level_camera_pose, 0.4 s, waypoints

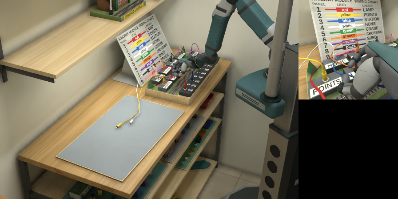R 132 1174 2176, -62 77 -13, -29 -7 95, 11, tips 18 29 106, 18 66 107, 7 44 75. Base. Camera 2102, 0 52 85, 100 0 0
R533794794438577487471493595011t500500500i500500500m500500500 B500500500

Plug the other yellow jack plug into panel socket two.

R532776792438577485469493595011t500500501
